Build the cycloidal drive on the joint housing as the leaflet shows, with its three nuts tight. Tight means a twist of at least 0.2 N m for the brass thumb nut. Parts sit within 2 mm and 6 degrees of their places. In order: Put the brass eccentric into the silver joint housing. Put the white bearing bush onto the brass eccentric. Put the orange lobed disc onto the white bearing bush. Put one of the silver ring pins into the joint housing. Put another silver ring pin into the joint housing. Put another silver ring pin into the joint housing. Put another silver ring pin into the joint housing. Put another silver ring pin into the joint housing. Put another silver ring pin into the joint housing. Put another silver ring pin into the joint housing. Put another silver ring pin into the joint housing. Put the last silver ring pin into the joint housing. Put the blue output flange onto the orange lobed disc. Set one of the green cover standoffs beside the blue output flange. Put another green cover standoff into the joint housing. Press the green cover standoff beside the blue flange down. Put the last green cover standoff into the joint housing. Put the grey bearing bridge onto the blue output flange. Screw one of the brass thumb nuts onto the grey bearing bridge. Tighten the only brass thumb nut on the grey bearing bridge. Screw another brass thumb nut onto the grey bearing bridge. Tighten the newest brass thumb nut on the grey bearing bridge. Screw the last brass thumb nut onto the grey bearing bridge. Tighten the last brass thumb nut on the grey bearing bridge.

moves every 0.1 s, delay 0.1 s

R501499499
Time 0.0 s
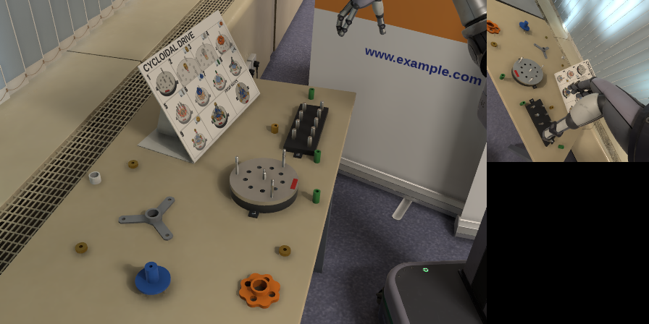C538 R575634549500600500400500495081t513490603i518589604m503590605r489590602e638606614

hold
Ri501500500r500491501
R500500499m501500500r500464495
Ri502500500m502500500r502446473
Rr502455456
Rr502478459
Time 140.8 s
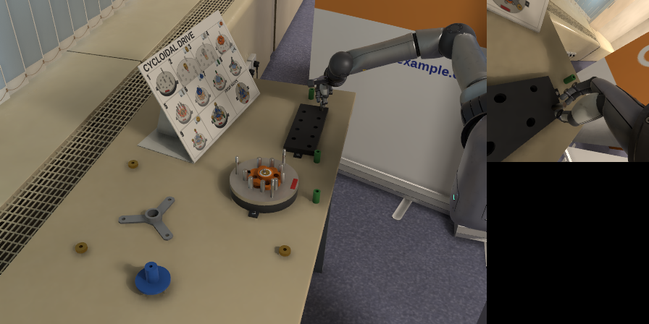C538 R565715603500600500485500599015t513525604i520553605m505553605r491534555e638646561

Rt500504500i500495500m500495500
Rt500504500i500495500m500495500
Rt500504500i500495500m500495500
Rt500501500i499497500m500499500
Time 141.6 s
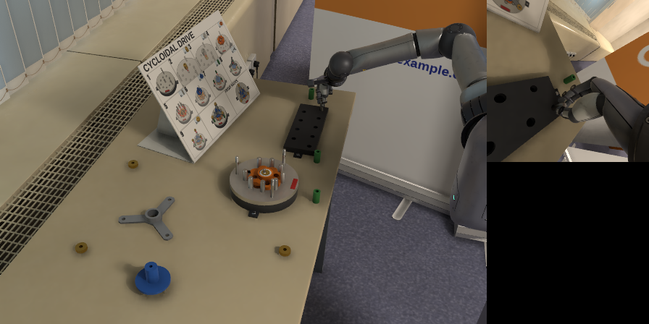C538 R565715603500600500485500599005t513530604i520547605m506548605r491534554e638646561

R501497499r500500498
R501489499r500500498
R500480498r500500498
R496475493
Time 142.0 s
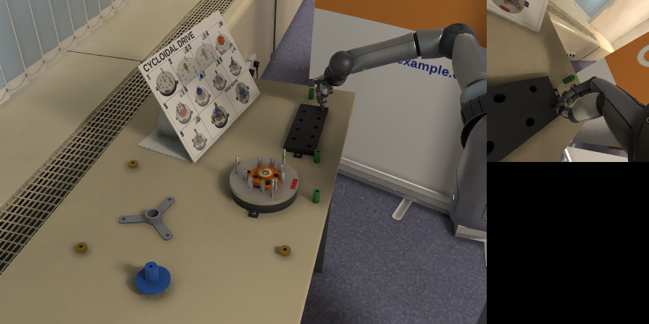C538 R565713603500600500486500599005t513530604i520547605m506548605r491534551e640646561

R492474486i499496499m499496498r500501498
R484477476500498500500
R476480465500497500500
R469485456500496500500t500507498r500501498
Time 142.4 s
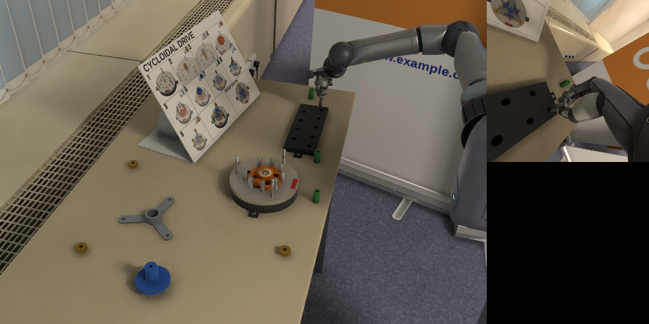C538 R562705597500600500484500599004t513531604i520547605m505548605r491535549e638642560

R466489450500496499500
R464492447500495499500
R464493446500495500500
R464493446500495500500
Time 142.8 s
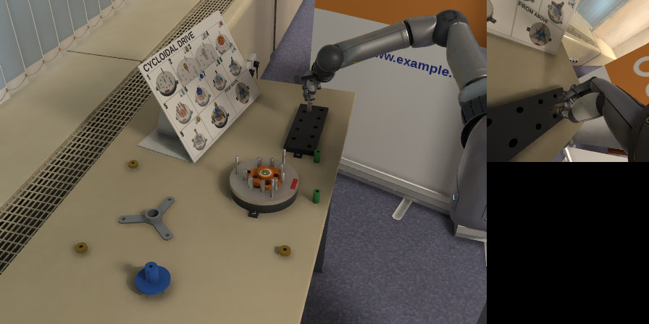C538 R549701580501600501479500598004t513530604i520547605m505548605r491536547e625633556

R464493446500495501500
R464492446500495500500e462488482
R464492446499495500500
R465492446499495500500
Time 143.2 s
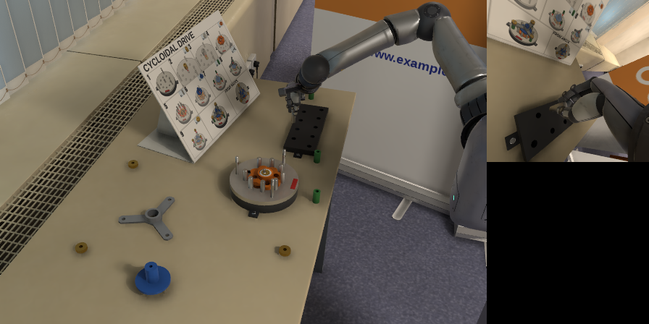C538 R536699561500600501473499596004t513530604i520547605m505547605r491536547e611628550

R465492446499495501500
R465493446500495501500
R464493447500496500500
R465495447500495500500
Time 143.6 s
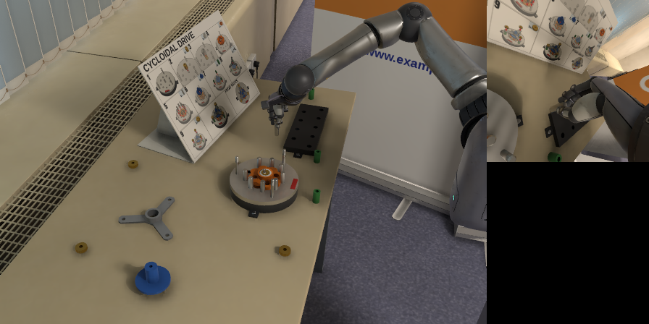C538 R523696542500600500467500595004t513530604i520547605m505547605r491536547e597626540

R466498449500495500500
R471504455500496501500
R476510463500497501500
R484515474
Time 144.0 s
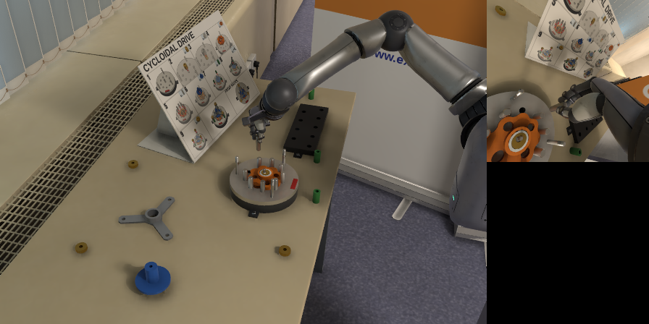C538 R512697525500600500463500593004t513530604i520547605m505547605r491536547e586627529

R491517485500498500500
R496512493500499500500
hold
hold
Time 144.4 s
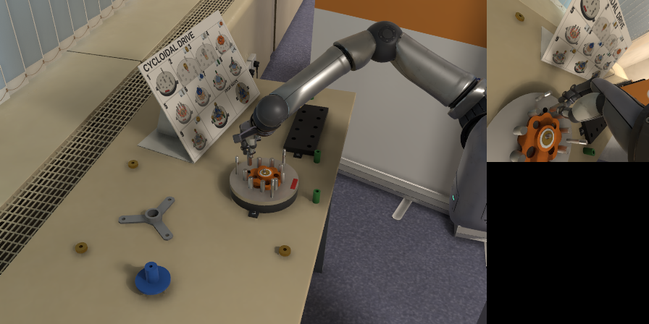C538 R508702520500600500461500592004t513530604i520547605m505547605r491536547e582630526

R501499499
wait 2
R500501500500500501500
R500502500
R500505499501500501500i499495498m500496499
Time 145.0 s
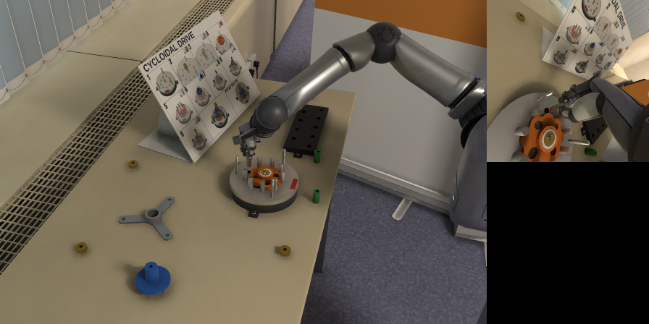C538 R508703520500600500461500592004t513530604i520547605m505547605r491536547e582631526

R500507499
R500508498
R501507499
R501505499
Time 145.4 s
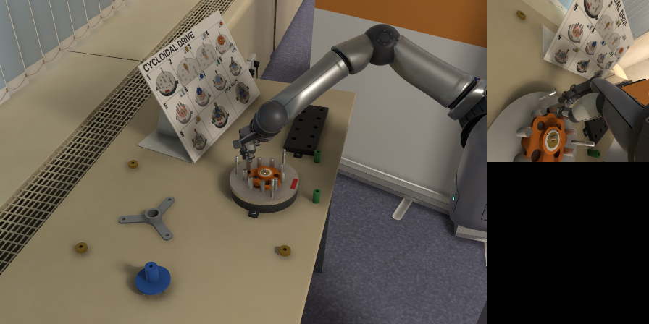C538 R508706520499600501461499592004t513530604i521547605m505547605r491536547e582632525

R501504499
R501504499
R501503498
R501502498
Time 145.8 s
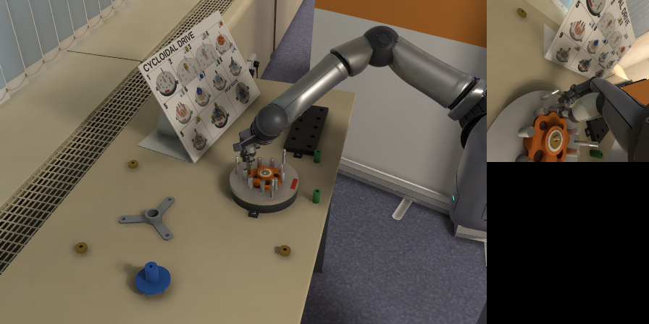C538 R508708520499600501461499592004t513530604i521546605m505547605r491536547e581633525

hold
hold
R500499499
hold
hold
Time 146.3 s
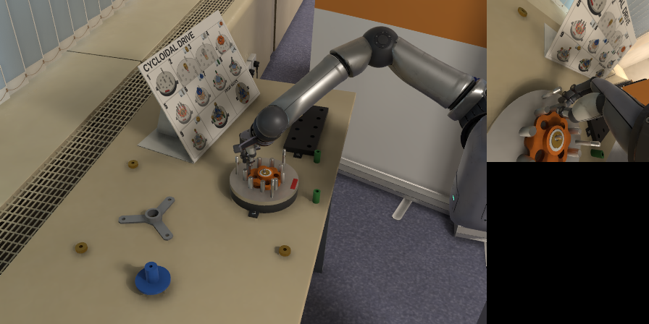C538 R508708520499600501461499592004t513530604i521546605m505547605r491536547e581633525

R501501499
R501503499
R501505499
R500505499
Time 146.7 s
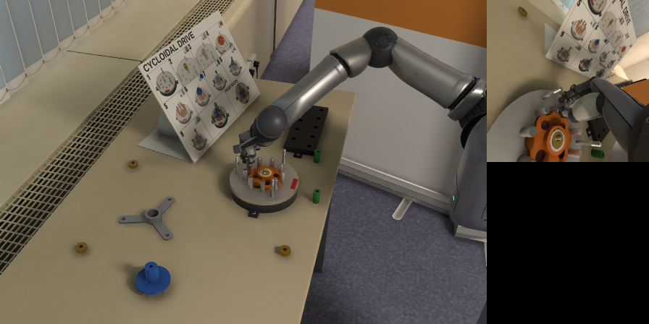C538 R508709520499600501461499592004t513530604i521546605m505547605r491536547e581633525

hold
Rt500506499i499497499m500497499
Rt500502500i500499500m500499500
R501497499t500499500i500501500m500501500
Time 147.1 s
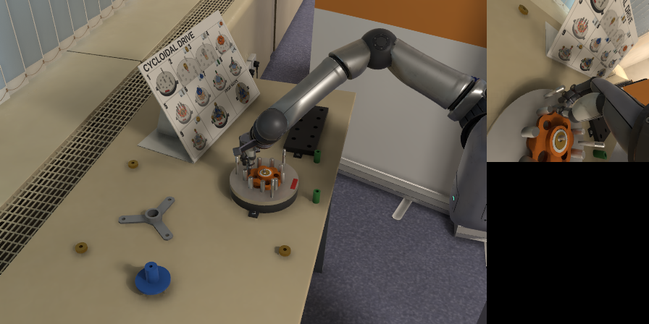C538 R508710520499600501461499592004t512530605i521547605m505547605r491536547e580634525

R501489499t500498500i500502500m500502500
R501479499499500500500t500497500i500504500m500504500
R501469499t500496500i500505500m500505500
R501464499r500499503
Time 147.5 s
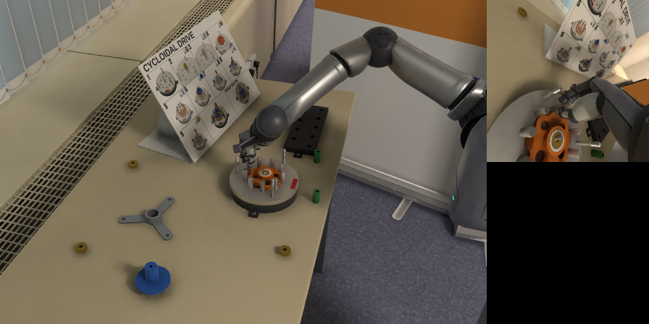C538 R508706520499600500461499592010t512527605i521549605m505550605r491536547e582631526

R501466499t500490500i500511500m500510500r500499504
R500472499t500487500i499514500m500514500r500499504
R500483499500500499500r500499505
hold
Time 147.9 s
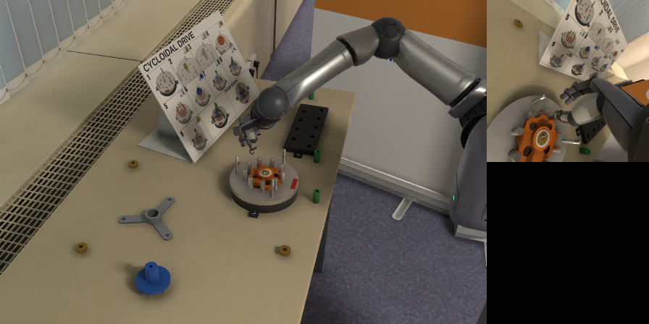C538 R508695520499600500461500592032t512517605i520562605m505562606r491535551e584627526

Rr501499503
hold
Rr500500501
Rr500500501 B501500501
B508499509
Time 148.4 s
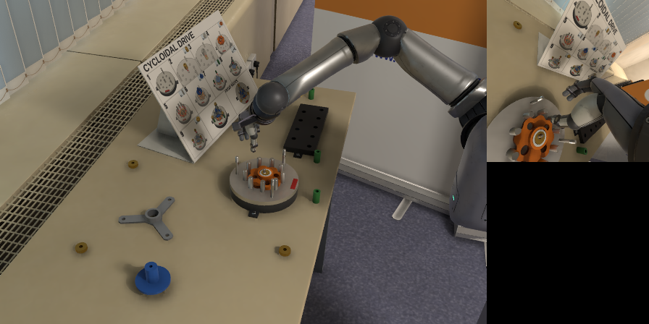C538 R508694520500600500461500592041t512513605i520566605m505566606r492534555e584627526

B521496523
B535494539
B547493552
B555493561
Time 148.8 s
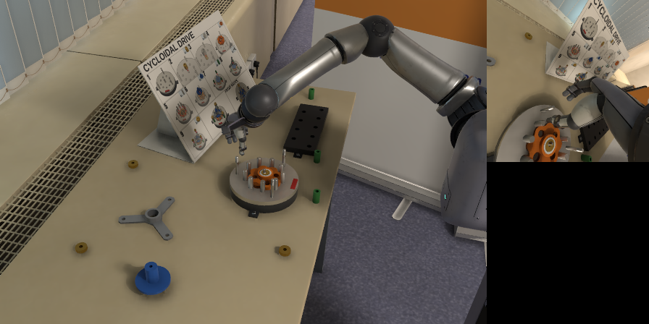C538 R493693512500600500453500588041t512512605i520566605m505566606r492534556e563627525

B558492564
B556492562
B550493556
B540495546
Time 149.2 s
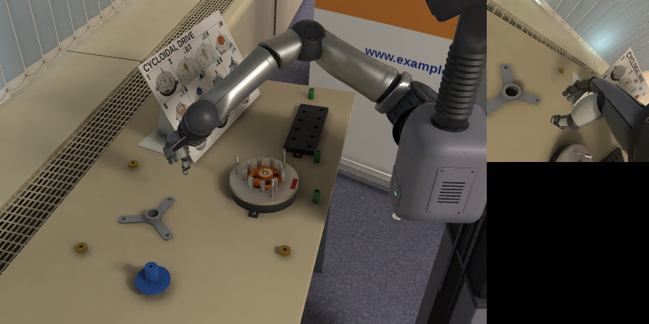C538 R456694490500600500436500577041t512512605i520566605m505566606r492534556e528627518

B527496532
B512498515
hold
hold
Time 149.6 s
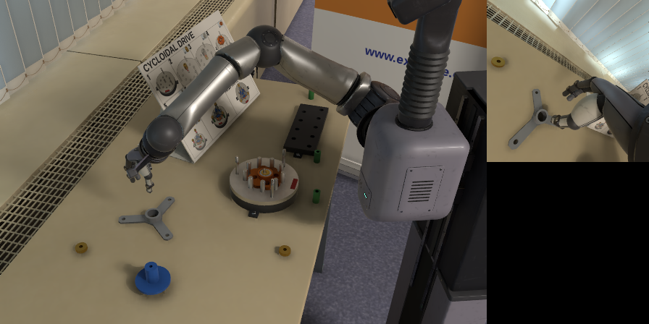C538 R447694481500600500431500573041t512512605i520566605m505566606r492534556e518626514

hold
hold
hold
hold
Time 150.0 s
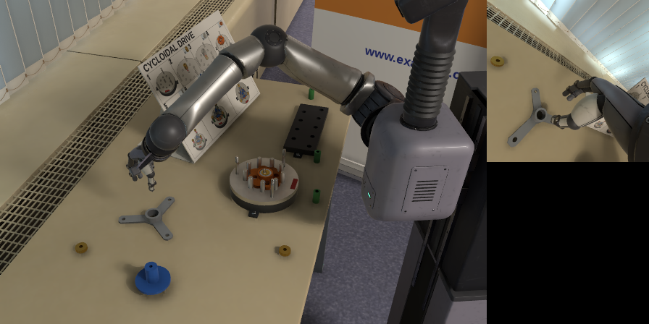C538 R448694482500600500431500573041t512512605i520566605m505566606r492534556e518627514

hold
hold
hold
R503501489500497500500
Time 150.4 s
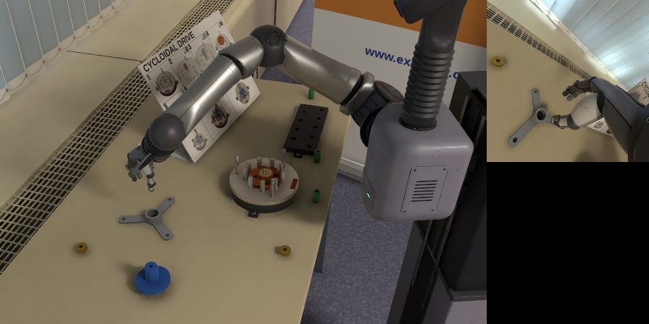C538 R448694482500600500431500573041t512512605i520566605m505566606r492534556e518627514

R505502478500494500500
R508503463500491500500
R509504453500489500500
R511506444500486500500
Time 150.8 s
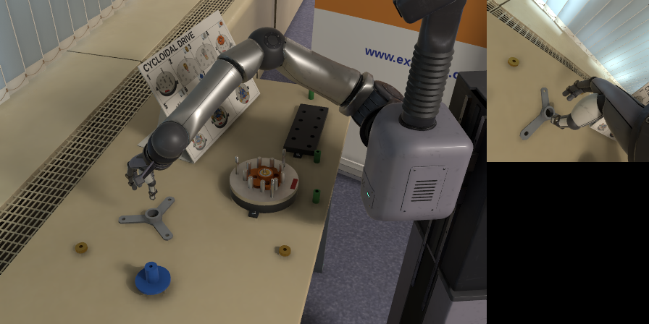C538 R450695471500600500425500566041t512512605i520566605m505566606r492534556e517627509

R512507439500484500500
R513507437500483500500
R513508438500484500500
R512508443500486501500
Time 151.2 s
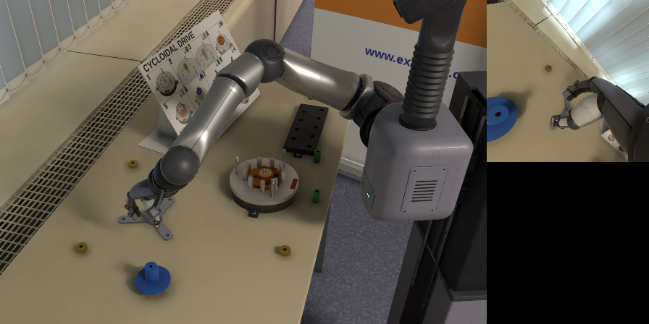C538 R454698449500600500413500550041t512512605i520566605m505566606r492534556e515629497

R511509451500488500500
R508512464499491500500
R505514477499494500500
R503511488
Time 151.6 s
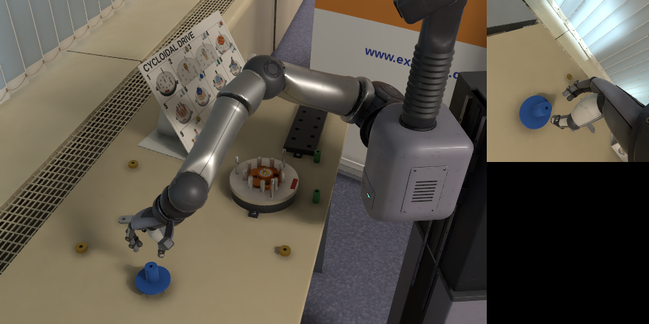C538 R457702435500600500408500539041t512512605i520566605m505566606r492534556e515633488

R501504495500498501500
hold
hold
hold
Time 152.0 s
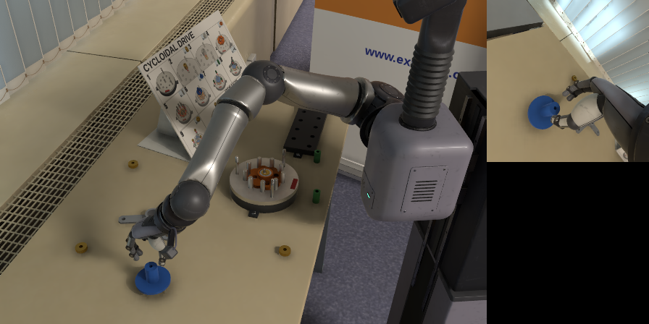C538 R457703433500600500407500537041t512512605i520566605m505566606r492534556e515633487

R501508501
R501517502t500505500i500496500m500495500
R501523501t501504499i500498500m500498499
R501522500t500504500i500497500m500497500
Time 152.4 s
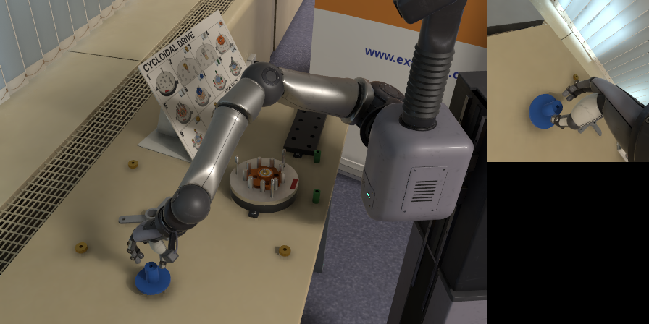C538 R457708434500600500407500537036t512515605i520563605m505564605r492534556e514636487

R501515500t500504500i500498500m500498500
R501508500t501508499i500496499m500496499r500500498
Rt500502500i500499500m500499500r499500500
Rt500498500r500500501
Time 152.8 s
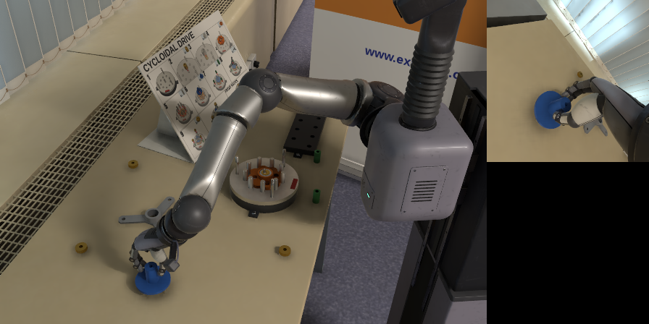C538 R457713434500600500407500537027t513521604i520561605m505561605r492534555e514638486

Rr500500501
Rt500504500i500496500m500495500
Rt500505500i500495500
hold
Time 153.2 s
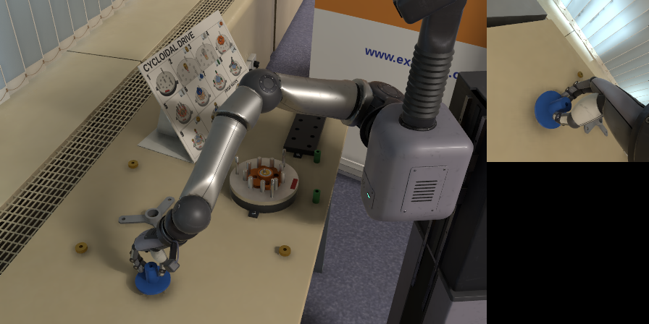C538 R457713434500600500407500537025t513521604i520559605m505558605r492534556e514638486

Rt500504500i500495500m500495500
Rt500504500i500495500m500495500
Rt500499500i500499500
Rt500503499i500499499m500500499
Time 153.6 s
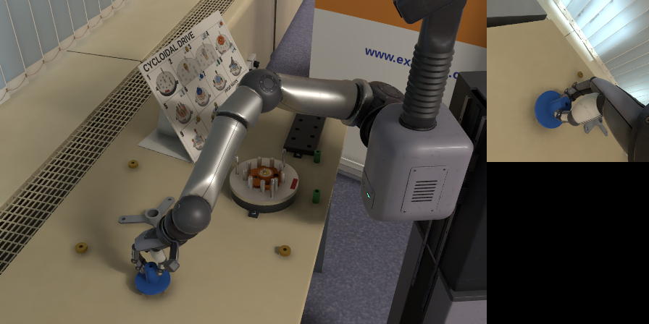C538 R457713434500600500407500537021t513522605i520556606m505554606r492534556e514638486

Rt501508498i499497499m500498499r500500498
R501496500t501514496i499495498m500497498
R501488500i499494498m500495498r500500497
R501479500i499493499m500494498
R501470499i499493499r500500498
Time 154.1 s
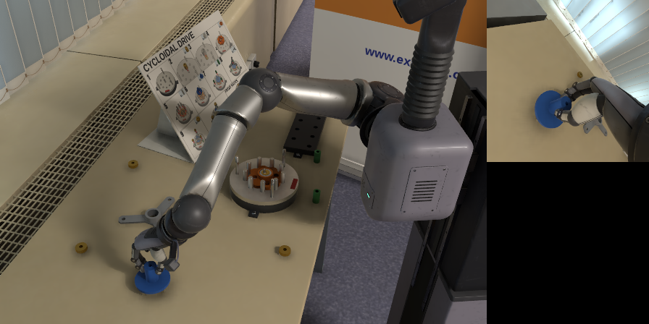C538 R457711434500600500407500537018t513525604i520556605m505554605r492534553e514636487

R501466500r500500498
R501466500r500500498
R501470500500500499500
R500475500i499493498r500500498
